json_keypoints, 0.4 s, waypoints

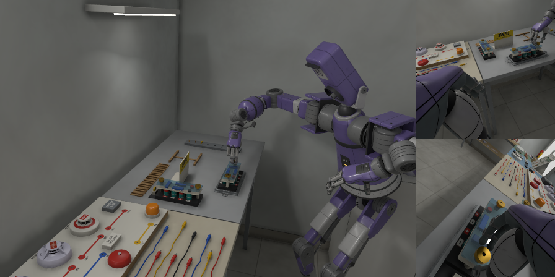R 410 -335 908, 0 1 -100, 63 78 1, 33, tips 16 23 124, 24 71 125, 6 71 125, -10 40 66. L 361 297 1062, -27 -32 -91, -76 64 0, 96, tips 15 12 123, 21 -106 124, 4 -106 125, -13 -107 122. Base. Camera 1234 985 1582, -42 -84 -35, -90 43 5
{"right": {"points": [410.0, -335.8, 1028.4, 393.7, -355.3, 908.2, 427.0, -314.3, 908.7], "thumb": [15.5, 23.0, 124.0], "index": [24.1, 71.0, 125.1], "middle": [6.3, 70.7, 125.2], "ring": [-9.9, 40.3, 65.6]}, "left": {"points": [393.2, 336.1, 1171.1, 316.4, 334.6, 1062.2, 405.0, 259.8, 1062.5], "thumb": [15.0, 12.0, 123.1], "index": [21.1, -105.7, 124.2], "middle": [4.0, -106.2, 125.3], "ring": [-12.5, -106.9, 121.5]}, "base": [0.0, 0.0, 0.000]}

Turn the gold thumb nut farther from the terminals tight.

{"right": {"points": [411.8, -336.1, 1029.0, 415.2, -360.6, 908.6, 406.4, -308.0, 909.5], "thumb": [15.7, 22.7, 124.0], "index": [24.0, 71.5, 125.6], "middle": [6.3, 71.2, 125.2], "ring": [-9.9, 40.2, 65.7]}, "left": {"points": [393.4, 336.4, 1171.3, 316.5, 334.9, 1062.4, 405.2, 260.0, 1062.6]}, "base": [0.1, 0.0, 0.000]}
